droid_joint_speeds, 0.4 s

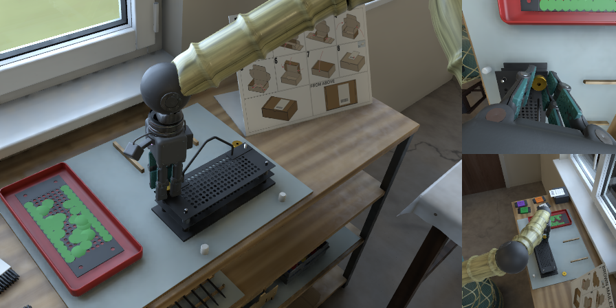R joints 129 28 41 105 -58 -59 -8, 732 -128 90, 0 1 -100, 87 -49 0, 24. Torso joints 525. Base. Camera 283 406 798, 37 -65 -66, -82 -57 9

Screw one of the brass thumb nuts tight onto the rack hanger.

[0.19, -0.25, -0.34, -0.01, 0.38, 0.25, 1.84, 0.87, 0.000, 0.000, 0.000, 0.000]
